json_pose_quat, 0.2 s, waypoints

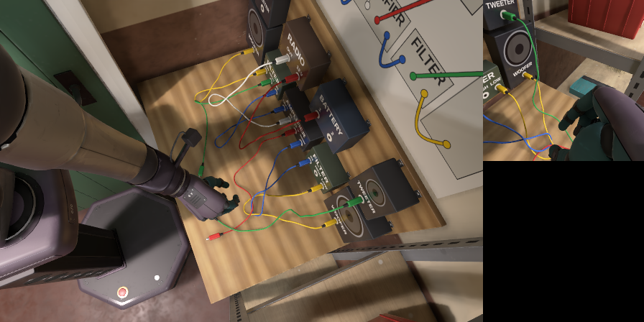R 460 -98 203, 53 13 -84, 25 -97 1, 11, tips 15 28 124, 15 65 125, 7 44 74, -10 40 66, -21 39 60. Base. Camera 404 -233 892, 15 27 -95, 92 -38 4
{"arm": {"position": [0.460, -0.098, 0.203], "rotation": [0.032, -0.952, -0.123, -0.280], "gripper": 0.011, "thumb": [0.015, 0.028, 0.124], "index": [0.015, 0.065, 0.125], "middle": [0.007, 0.044, 0.074], "ring": [-0.010, 0.040, 0.066], "little": [-0.021, 0.039, 0.060]}, "base": [0.000, 0.000, 0.000]}

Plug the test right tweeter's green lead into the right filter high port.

{"arm": {"position": [0.427, -0.081, 0.158], "rotation": [0.067, -0.932, -0.227, -0.276], "middle": [0.007, 0.043, 0.074]}}
